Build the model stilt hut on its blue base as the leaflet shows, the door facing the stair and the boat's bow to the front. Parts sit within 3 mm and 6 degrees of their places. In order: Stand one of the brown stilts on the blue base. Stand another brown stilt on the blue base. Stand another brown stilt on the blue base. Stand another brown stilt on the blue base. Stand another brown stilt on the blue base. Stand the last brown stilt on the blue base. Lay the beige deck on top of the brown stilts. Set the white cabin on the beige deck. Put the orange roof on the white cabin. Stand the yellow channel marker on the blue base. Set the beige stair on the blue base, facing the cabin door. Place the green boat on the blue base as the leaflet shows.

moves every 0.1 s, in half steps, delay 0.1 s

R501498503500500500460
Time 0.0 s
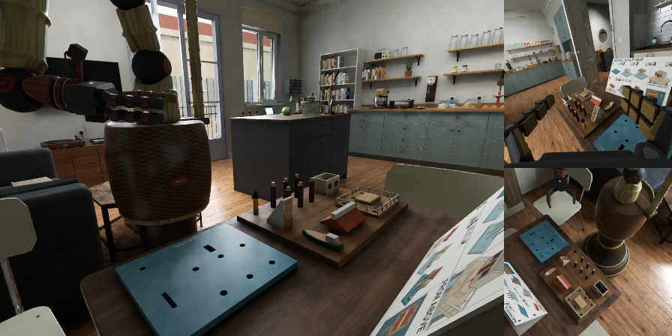C514 R458495385598512513511517402132e398390415

R505494509499500502460
R511490516498502504460
R523486527499506508500
R538484543499508513500
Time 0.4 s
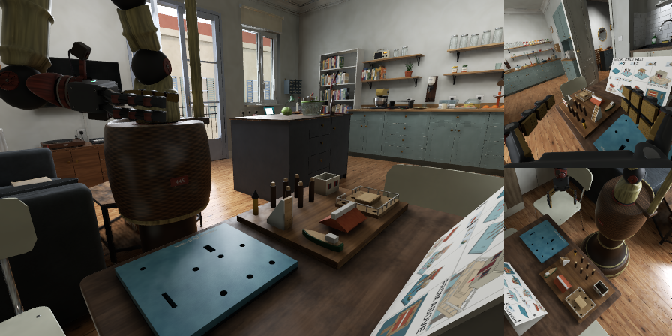C514 R460495387598514512510516402132e399389416

R554486556496512520500
R564492565495516526500
R564496569494518530500
R560498567495520531500
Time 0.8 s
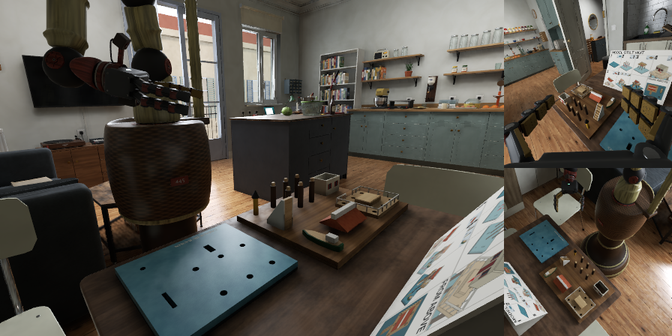C514 R471493398596529502498515401131e407377430

R557500564495520531460
R558500562495518531460
R556500561494516530460
R554498561494516528460
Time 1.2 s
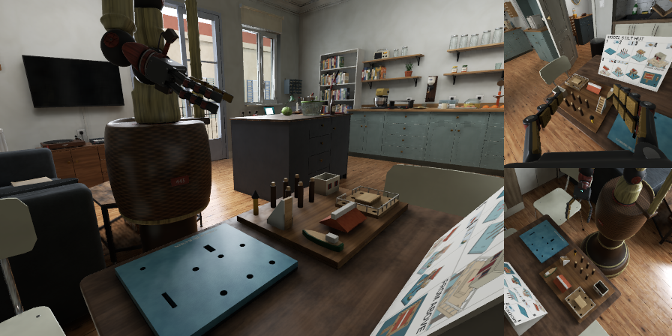C514 R484494411587548487481509402100e417365455

R551498559496516524460e498480619
R550496556496514520460
R544496550497510516461
R532496536499506513500
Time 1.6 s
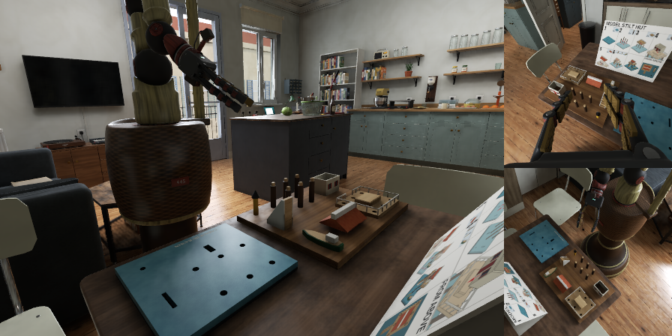C514 R495494423575561476469501405063e417360480

R520496520
R508498508
R501496503500500500500
hold
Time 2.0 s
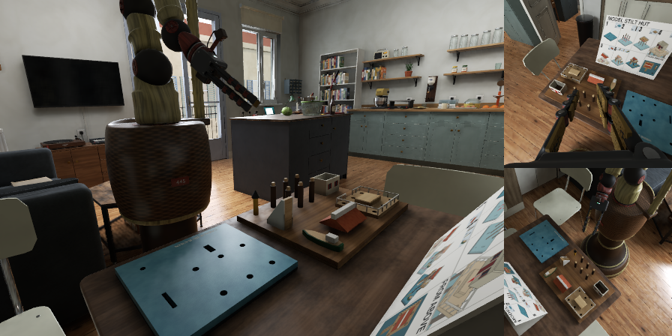C514 R499494426572565475467500406038e415360486

hold
R496498500
R496504500e503508497
R497514501e502518496
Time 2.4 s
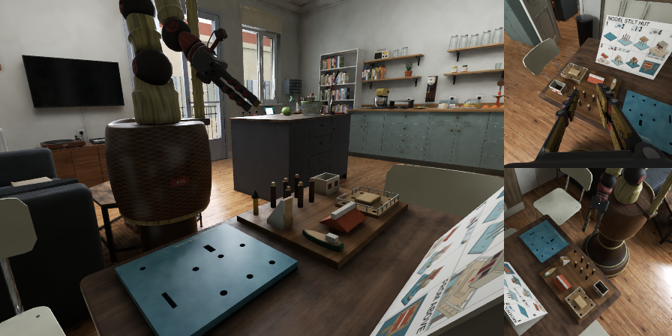C514 R499494426572565475467500406038e415360486

R497526501e501530498
R498536499e502540496
R497546501e504548495
R497554501e508552492
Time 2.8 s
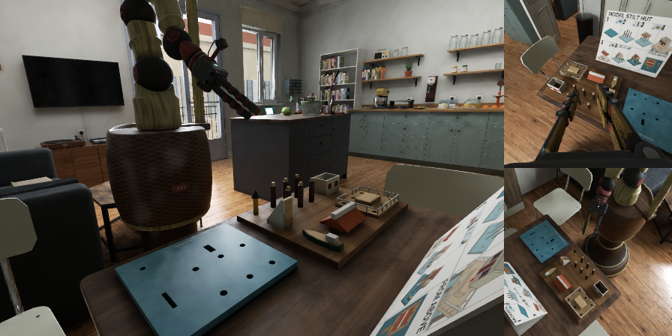C514 R499501426572565475467500406038e415366486

R497550501e505552493
R496544500e501548498
R496542500e501546498
R497542501e501546498
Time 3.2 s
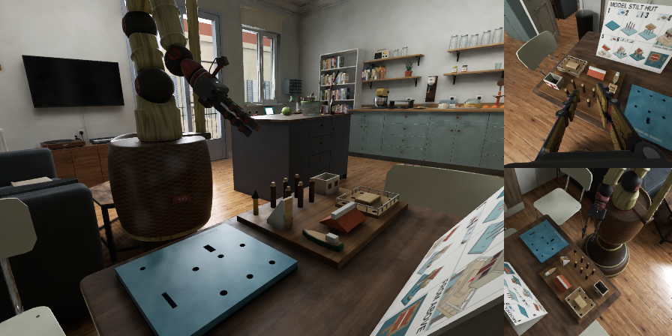C514 R499512426572565475467500406038e416376485

R497542501e501546498
R497542501e500546500
R496542500e501546498
R497542501e501546498
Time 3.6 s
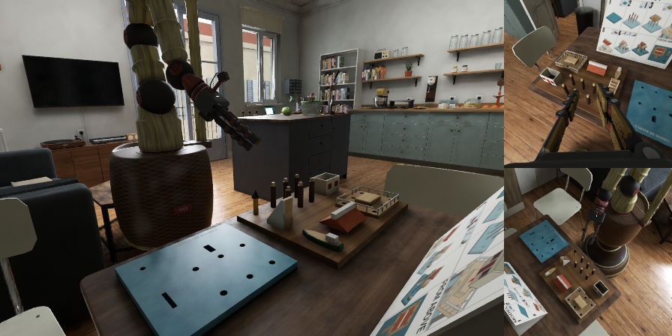C514 R499521427572565475467500406038e416385485

R497542501e501546498
R497542501e501546498
R498540499e500544500
R498540499e501544498
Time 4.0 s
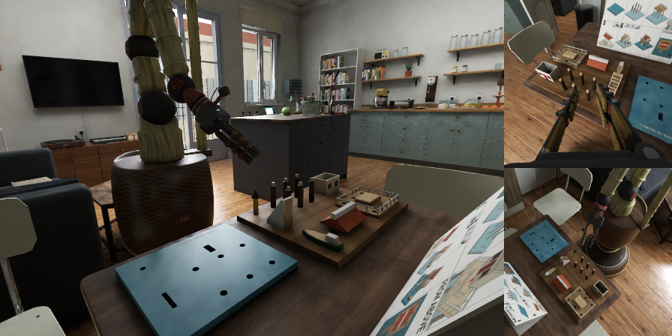C514 R499531427572565475467500406038e416395485

R497540501e501544498
R497538501e500544500
R497540501e500544500
R497538501e500544500
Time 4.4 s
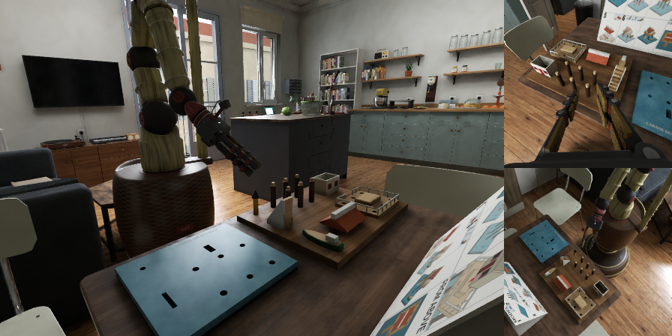C514 R499539426572565475467500406038e416404485

R497534501e498540504
R497522501e495532507
R496512500e497520503
hold
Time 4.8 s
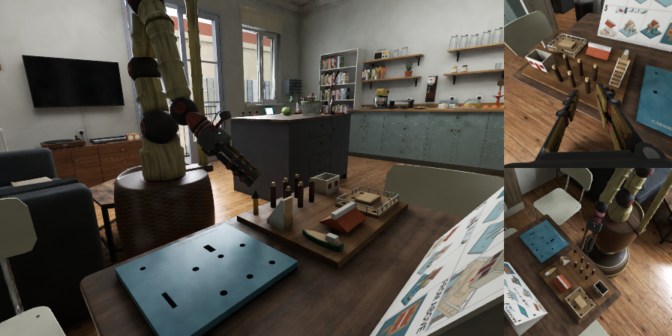C514 R499546427572565475467500406038e415412486

R498498499
hold
hold
hold
hold
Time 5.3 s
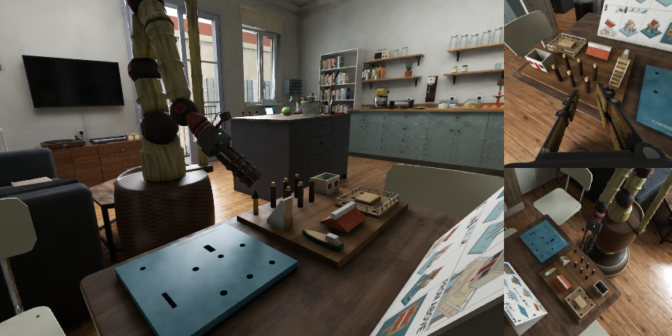C514 R499546426572565475467500406038e415412486

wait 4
R496496500
hold
R496496500
R497496501
hold
hold
hold
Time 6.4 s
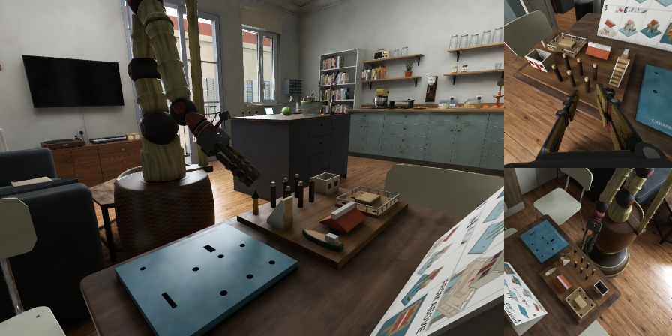C514 R499546427572565475467500406038e414412486

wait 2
R507504499
R518510495e513512484
R530518491
R537522490
R540526489
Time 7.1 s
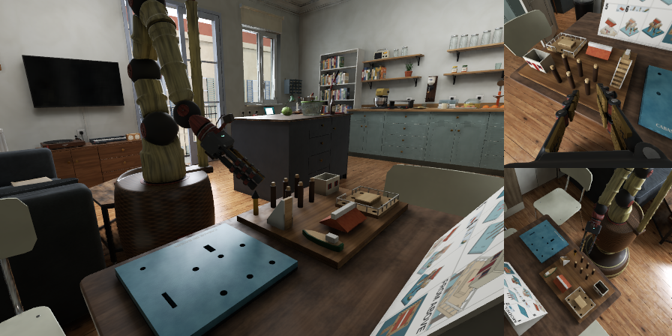C514 R502549425572565475467500406038e417414483

R537528490
R533528490499498497500
R528526490
R521522492
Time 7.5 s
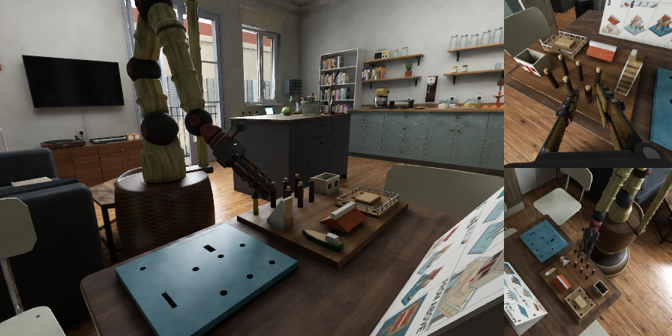C514 R511555423572565475467500405038e425418476

R516514494500500500471
R508508497
hold
hold
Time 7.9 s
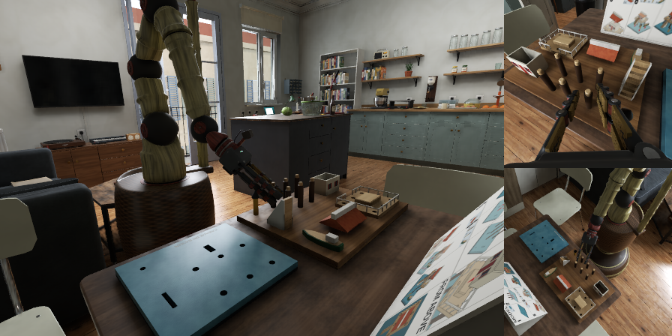C514 R515559422572565475468500405038e430421471

hold
hold
hold
hold
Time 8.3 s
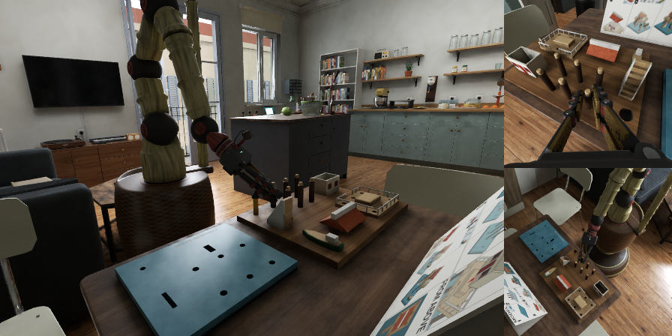C514 R515559422572564475468500405015e430421471

hold
R497484501500500500494
R497472501
R497458497e472488525
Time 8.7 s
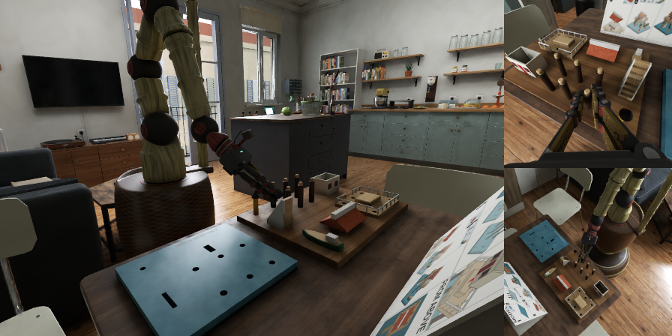C514 R515558422572564475468500405014e430421472

R498454488
R495448465500502500500
R494446439
R493450416
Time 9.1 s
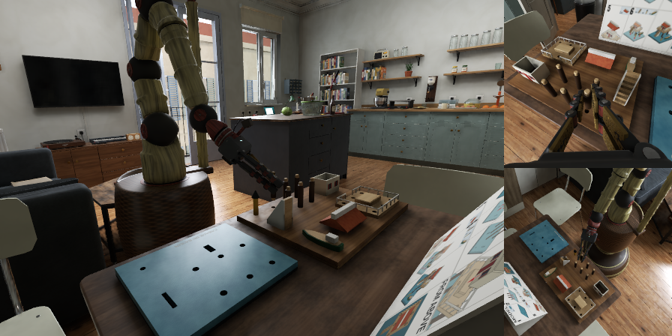C514 R515549419572564475467500405014e424417476

R493456405500502500500
R491468400
R490478398500504500500
R491488396
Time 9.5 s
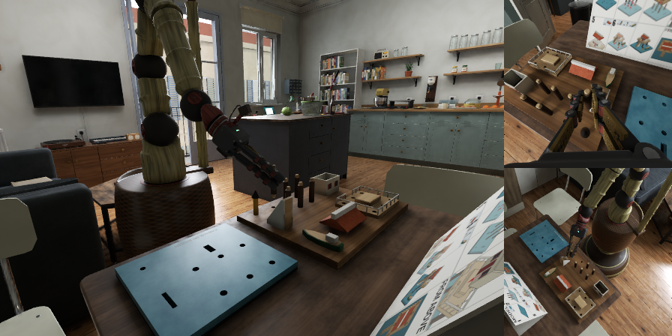C514 R513541400572565475467500406014e426414470

R491494394497504501500
R491504396497504501500
R490510398
R491524400
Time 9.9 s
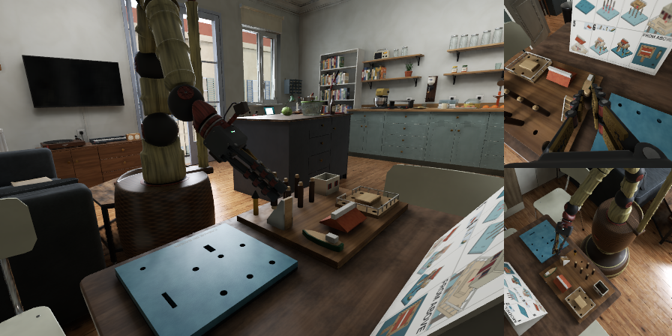C514 R512541378571566474465500406014e430416456

R492534407498504499500
R493542430
R494540454
R495532476
